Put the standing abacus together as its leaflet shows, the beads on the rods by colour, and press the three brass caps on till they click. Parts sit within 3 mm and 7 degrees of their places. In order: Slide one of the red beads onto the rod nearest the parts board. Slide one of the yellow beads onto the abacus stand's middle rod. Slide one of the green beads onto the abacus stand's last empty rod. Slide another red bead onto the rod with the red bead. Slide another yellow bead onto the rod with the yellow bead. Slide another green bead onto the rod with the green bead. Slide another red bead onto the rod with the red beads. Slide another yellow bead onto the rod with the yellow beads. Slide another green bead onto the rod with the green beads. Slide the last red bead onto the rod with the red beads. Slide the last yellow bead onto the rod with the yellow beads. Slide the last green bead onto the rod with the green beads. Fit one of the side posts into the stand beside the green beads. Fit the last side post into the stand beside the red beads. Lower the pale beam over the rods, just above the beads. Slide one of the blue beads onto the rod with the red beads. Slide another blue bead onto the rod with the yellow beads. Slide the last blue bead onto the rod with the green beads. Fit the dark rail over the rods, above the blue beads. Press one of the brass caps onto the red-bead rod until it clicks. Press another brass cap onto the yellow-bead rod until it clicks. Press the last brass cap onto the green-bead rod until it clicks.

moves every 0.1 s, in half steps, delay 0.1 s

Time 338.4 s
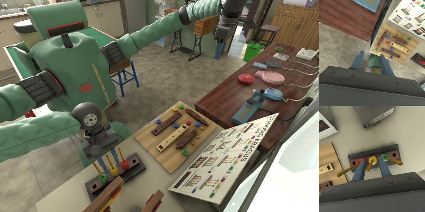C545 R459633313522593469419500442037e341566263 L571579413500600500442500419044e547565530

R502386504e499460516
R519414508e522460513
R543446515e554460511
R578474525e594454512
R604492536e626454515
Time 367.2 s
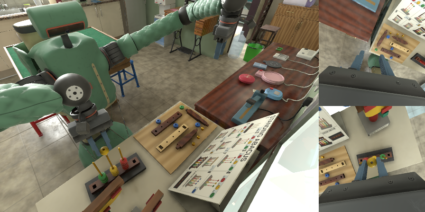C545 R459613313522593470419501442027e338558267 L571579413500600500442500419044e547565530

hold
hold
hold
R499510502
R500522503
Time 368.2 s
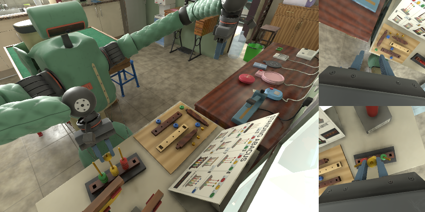C545 R460628313522593469419500442027e340563265 L571579413500600500442500419044e547565530

R499588502e528534485
R499574502e524528487
R499548502e519520491
R497520500e512508496
R497506500e513506499
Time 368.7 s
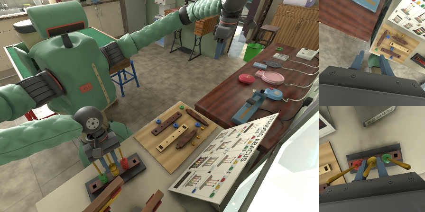C545 R460644313522593470419500442027e344568262 L571579413500600500442500419044e547565530

hold
hold
R499498502500500500510
hold
hold
hold
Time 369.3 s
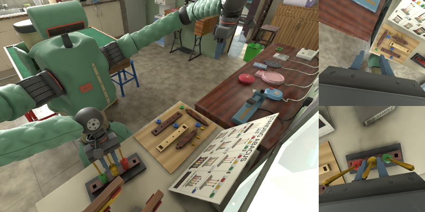C545 R460644313522593469419500442037e344569262 L571579413500600500442500419044e547565530

R497492500
R497472500
R499448502
R499414502e492470511
R499388502e487458518
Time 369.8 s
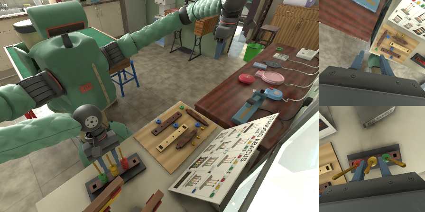C545 R460638313522593470419500442037e342565264 L571579413500600500442500419044e547564530

R500388503e490458518
R504404508e504464515
R523434530e541456514
R543464557e582446516
R565484582e616438523
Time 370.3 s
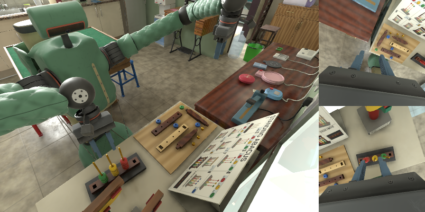C545 R461616316522593470419500442037e342557267 L571579413500600500442500419044e547565530

R574494596e635438531
R579502604e645442538
R579504607e647450544
R577510603e644460549
R575514602e641470552
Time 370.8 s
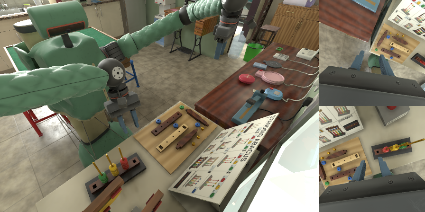C545 R482615342521593469419499442037e381538279 L571579413500600500442500419044e547565530

R577516600e641478557
R578518601e639486563
R578522601e636494568
R577524600e629500571
R575526599e625506573
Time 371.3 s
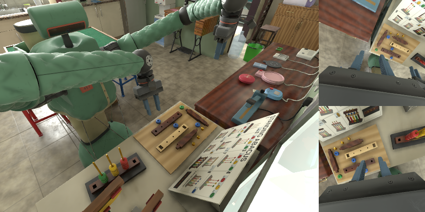C545 R501620366521593469419499442037e408533293 L571579413500600500442500419044e547564530

R573530598e620514576
R575534599e618522580
R574540596e614528582
R574544596
R572550592
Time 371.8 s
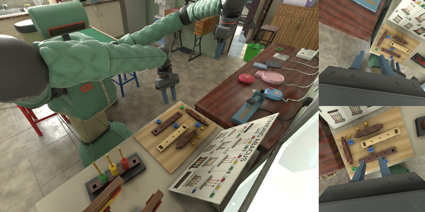C545 R521628391521593469419499442037e437534313 L571579413500600500442500419044e547564530

R567562589
R560570578
R543572557
R528566534
R512554514e534536524
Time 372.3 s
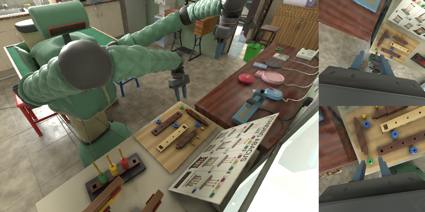C545 R537645412521593469419499442037e459545333 L571579413500600500442500419044e547564529

R502536504e522526513
R497514500
hold
R498498499
hold
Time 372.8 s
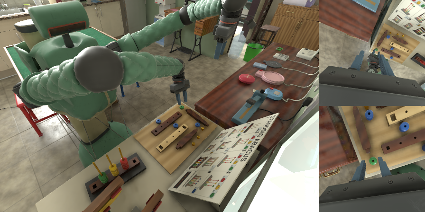C545 R539654414522593469419500442037e463549336 L571579413500600500442500419044e547564530

hold
hold
hold
R496496499
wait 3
R497512500500500500504
R496526499
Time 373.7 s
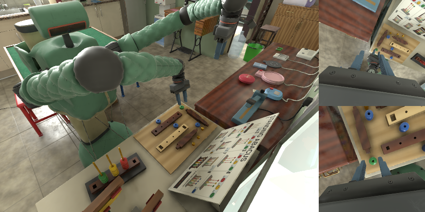C545 R539654414522593469419500442037e463549335 L571579413500600500442500419044e547564530

R496534499
R497528500
R497524500
R497520500
R496512499
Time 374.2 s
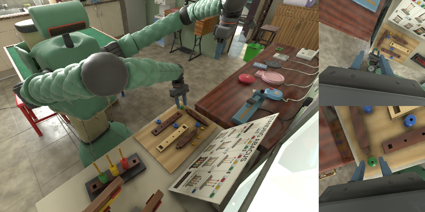C545 R539662414522593469419500442041e466553336 L571579413500600500442500419044e547564530

hold
R498498499
hold
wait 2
R497496500500500500460 L497496500500500500497
hold
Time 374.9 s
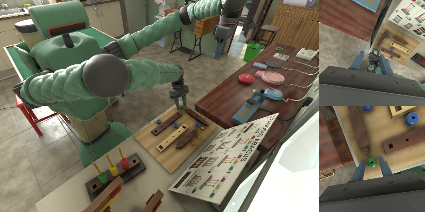C545 R539663414522593469419500442041e467554336 L571579413500600500442500419044e547564530

R499496502
hold
hold
hold
hold
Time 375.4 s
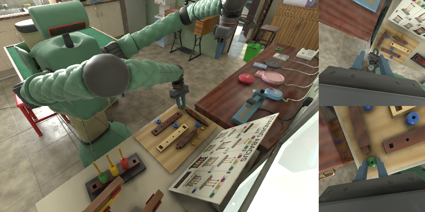C545 R539663415521593469419500442026e467554336 L571579413500600500442500419041e547564530

hold
R497494498 L495508497
R497488498 L492530494
R497468498 L480556483500504500500
R497440498 L466580469500508500500e515530489
R484414484 L454594458500510500500e517530480
R466396462 L450604456500514500500e519534477
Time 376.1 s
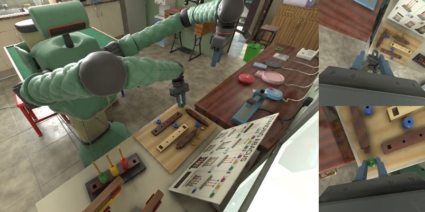C545 R539658414522593469419500442026e465551335 L568590410500600500440500420041e548568529

R446398438 L455608459500516500500e520542478
R433408421 L462612466500516500500e521546480
R425422411 L470618474500516500500e520550482
R422432406 L478622480500516500500e519552484
R418442404 L481618485497514500500e515550489
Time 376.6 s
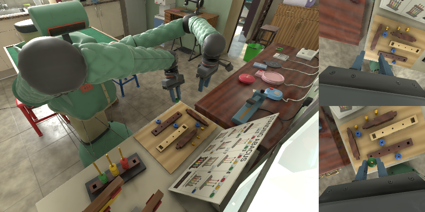C545 R524633396522593470419500441026e440536315 L558622400500600501429501430041e553579524

R415446399 L485620490497512500500
R412452399e389490418 L490606493500508500500
R412456399e384496421 L493588495500504500500
R413460398e381506422 L496562499
R411464397e379516422 L497540500
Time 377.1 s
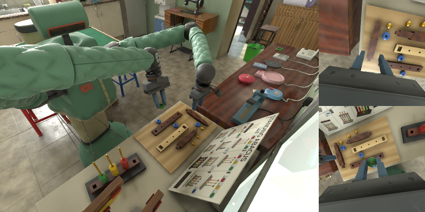C545 R505621373522593470419500442026e415532298 L556648397500600500424500435041e556588523

R411466394e373522426 L498524499
R409470393e367530432 L498510499
R412474395e368540437
R411476394e364546444
R409478393e359554448
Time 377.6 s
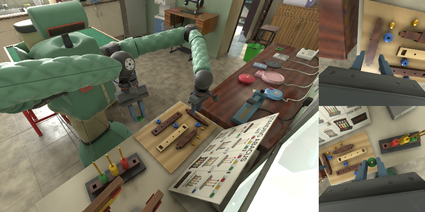C545 R481613344522593470419500442026e372539277 L555655397500600500424500435041e556591524

R408482394e361564454
R409486393e362574460
R409492393e362582467
R418500401e380582477
R431510417e402576483
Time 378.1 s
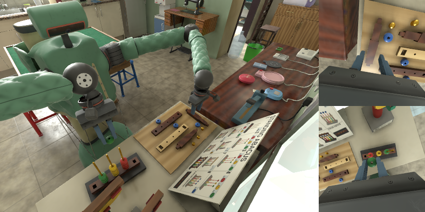C545 R458610317522593470419500441026e335558268 L555654397500600500424500435041e556591524

R451516441e432556489
R473522472
R493518493
R500510503
R500500503
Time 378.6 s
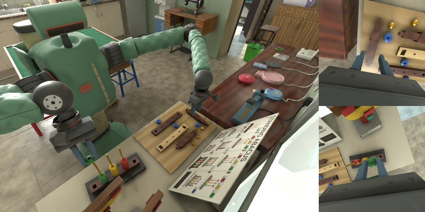C545 R450614306522593470419500442026e325566266 L555654397500600500424500435041e556591524

hold
hold
hold
hold
R502498504 L502498504
hold
